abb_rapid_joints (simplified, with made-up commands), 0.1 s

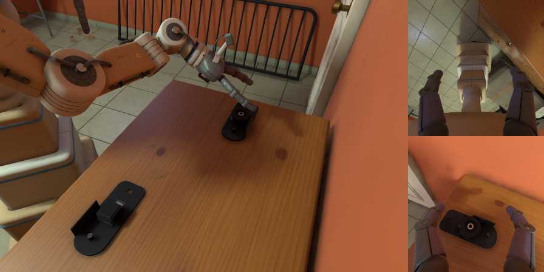R joints 47 18 -62 70 30 -72 135, 628 -310 100, 71 -44 -55, -44 -89 14, 120, tips 0 -69 146, 0 68 147. L joints 119 -16 -92 89 -80 27 -73, 281 -38 240, 0 0 -100, 0 -100 0, 126, tips 0 75 146, 0 -74 147. Torso joints 518. Camera 307 -800 509, 27 66 -70, 93 -36 1
T_ROB_R: MoveAbsJ [47.2,18.5,-61.8,70.3,30.1,-72.3,134.6], v10, fine, tool0;
T_ROB_R: g_MoveTo 119.9;
T_ROB_R: Set_thumb [0.0,-68.5,146.2];
T_ROB_R: Set_index [0.0,68.0,146.7];
T_ROB_L: MoveAbsJ [118.6,-16.2,-92.0,88.8,-80.4,26.6,-73.2], v10, fine, tool0;
T_ROB_L: g_MoveTo 126.1;
T_ROB_L: Set_thumb [0.0,74.6,146.0];
T_ROB_L: Set_index [0.0,-74.0,146.6];
Set_torso [518.3];

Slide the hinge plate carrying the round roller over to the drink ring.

T_ROB_R: MoveAbsJ [48.6,11.3,-56.9,54.7,24.8,-63.4,136.5], v800, fine, tool0;
T_ROB_R: g_MoveTo 117.7;
T_ROB_R: Set_thumb [0.0,-67.1,146.2];
T_ROB_R: Set_index [0.0,66.5,146.6];
T_ROB_L: MoveAbsJ [118.6,-16.1,-92.0,88.8,-80.4,26.6,-73.3], v10, fine, tool0;
